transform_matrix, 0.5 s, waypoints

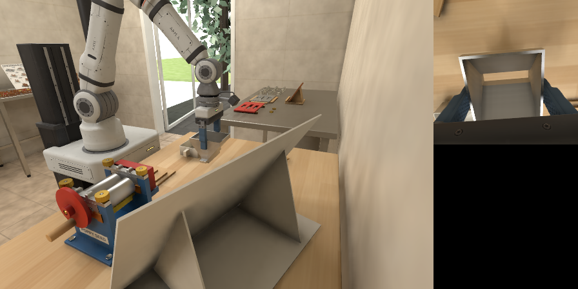R 469 82 956, 0 0 -100, -2 -100 0, 88. Base. Camera 786 -554 1245, -39 83 -39, 91 41 -2
matrix: 1.000 -0.016 -0.003 0.469 -0.016 -1.000 -0.001 0.082 -0.003 0.001 -1.000 0.956; gripper: 0.088
base: 0.000 0.000 0.000

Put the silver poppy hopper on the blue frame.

matrix: 1.000 -0.016 -0.001 0.431 -0.016 -1.000 0.002 -0.089 -0.001 -0.002 -1.000 1.058; gripper: 0.078
